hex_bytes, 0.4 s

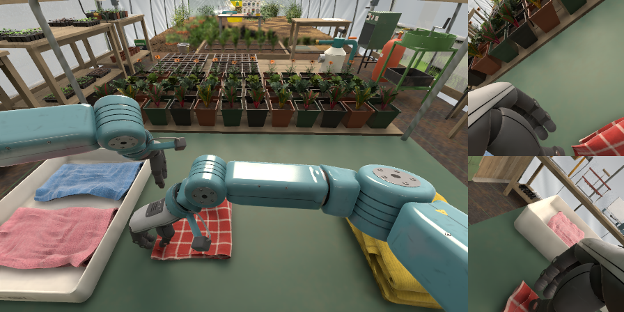R -172 427 213, -13 99 0, -99 -13 0, 12, tips 15 33 124, 21 61 126, 4 61 125. L -185 372 352, 4 99 -13, 26 -14 -96, 21, tips 15 -29 124, 21 -64 125, 4 -65 126. Base. Head 0 40. Camera 451, 0 64 77, 100 0 0

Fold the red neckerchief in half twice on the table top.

83C80F81F800800800DF1800800800800800800800800800800800800800800800C90800800800800800800800800800800800800800800
